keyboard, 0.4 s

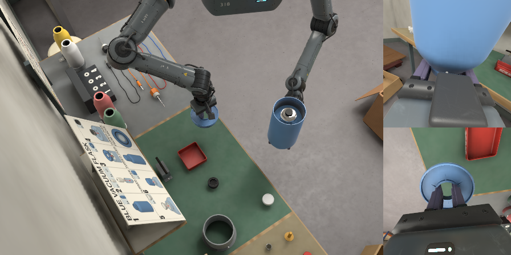R -75 1479 859, 0 100 2, -85 1 -52, 24. L 231 1541 744, -36 0 -93, -93 -2 36, 68. Camera 1627, -8 88 47, 100 9 0

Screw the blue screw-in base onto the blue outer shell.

R> d76 r75 s15 i1 q37 z16 L> d2 f23 w1 q1 l1 x9
